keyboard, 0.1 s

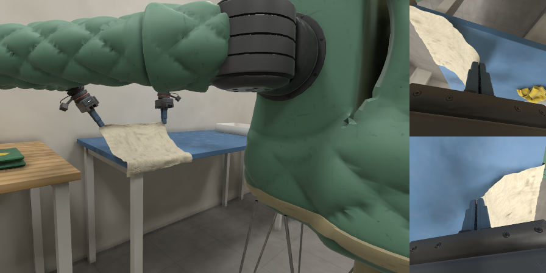R -214 105 1234, 4 99 -15, 69 -14 -71, 2. L -452 106 1006, 47 84 28, -66 12 74, 2. Base. Camera 1040, 1 14 99, 100 -4 0

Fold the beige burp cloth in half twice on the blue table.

R> r1 x2 L> x2
